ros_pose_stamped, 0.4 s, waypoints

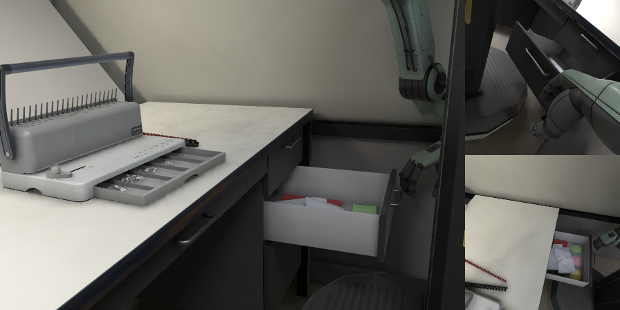R -35 -336 82, 8 4 -100, 86 49 9, 59, tips 19 17 149, 27 95 149, 5 96 150, -16 96 146. Camera -13 1172 619, 37 -89 -27, -92 -38 -3
pose: {position: {x: -0.0349, y: -0.3356, z: 0.0819}, orientation: {x: 0.501, y: 0.864, z: 0.037, w: 0.022}}
gripper: {position: 0.0592}
thumb: {thumb_x: 0.0192, thumb_y: 0.0170, thumb_z: 0.1486}
index: {index_x: 0.0272, index_y: 0.0949, index_z: 0.1495}
middle: {middle_x: 0.0054, middle_y: 0.0955, middle_z: 0.1496}
ring: {ring_x: -0.0162, ring_y: 0.0960, ring_z: 0.1455}

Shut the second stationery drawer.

pose: {position: {x: -0.0349, y: -0.3357, z: 0.0592}, orientation: {x: 0.501, y: 0.864, z: 0.037, w: 0.022}}
thumb: {thumb_x: 0.0193, thumb_y: 0.0174, thumb_z: 0.1487}
index: {index_x: 0.0272, index_y: 0.0951, index_z: 0.1495}
middle: {middle_x: 0.0055, middle_y: 0.0951, middle_z: 0.1496}
ring: {ring_x: -0.0162, ring_y: 0.0957, ring_z: 0.1456}
